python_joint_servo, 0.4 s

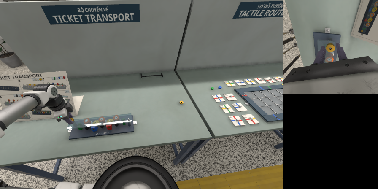R joints -87 104 107 96 77 72 -113, 637 354 914, 0 0 -100, 95 32 0, 35. Torso joints 680. Base. Camera 250 -10 1473, 69 -9 -72, -12 -99 0
arm.servo_j([-1.525, 1.822, 1.866, 1.681, 1.339, 1.258, -1.974])
arm.gripper.move(0.035)
torso.move(0.680)
base.move(0.000, 0.000, 0.000)

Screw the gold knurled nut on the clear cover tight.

arm.servo_j([-1.509, 1.872, 1.918, 1.678, 1.278, 1.205, -2.698])
arm.gripper.move(0.000)
